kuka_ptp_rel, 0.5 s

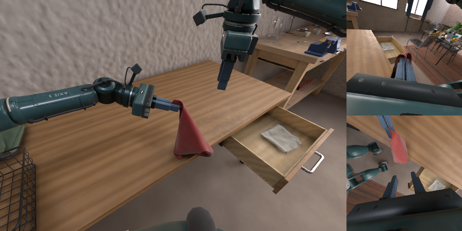R joints 110 20 -86 77 -72 101 -25, 492 -61 1119, 1 5 -100, 100 -7 0, 36. L joints 77 54 -85 101 -28 37 -76, 486 63 1024, 11 -96 -26, -99 -12 0, 2. Torso joints 369. Base. Head 9 40. Camera 113 13 1306, 76 11 -65, 15 -99 0

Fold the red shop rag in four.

R: PTP_REL {A1 -2.81, A2 8.13, A3 3.09, A4 4.00, A5 1.42, A6 -4.00, A7 -4.03}
R: GRIP(39.4)
L: PTP_REL {A1 19.24, A2 3.70, A3 -7.18, A4 1.95, A5 -12.39, A6 12.11, A7 19.51}
L: GRIP(0.3)
